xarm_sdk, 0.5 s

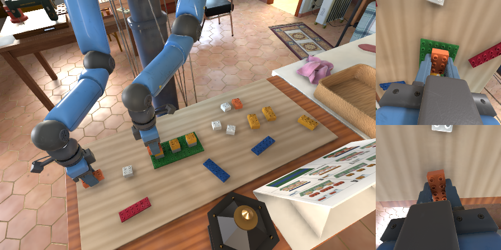R 438 -412 854, 0 0 -100, 99 14 0, 30. L 432 -190 871, 1 0 -100, -100 5 -1, 30. Base. Camera 857 -210 1432, -62 22 -75, 41 91 -7
right.set_servo_cartesian([438.1, -412.2, 853.6, -180.0, -0.2, 97.9])
right.set_gripper_position(274)
left.set_servo_cartesian([431.6, -190.2, 871.5, -179.6, 0.1, -93.1])
left.set_gripper_position(274)
base.move(0.0, 0.0, 0.0)

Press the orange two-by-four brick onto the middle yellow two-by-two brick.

right.set_servo_cartesian([438.7, -412.7, 857.1, -179.9, -0.2, 97.8])
right.set_gripper_position(185)
left.set_servo_cartesian([430.9, -189.9, 870.1, -179.7, -0.4, -93.1])
left.set_gripper_position(437)
base.move(-0.2, 0.0, 0.0)
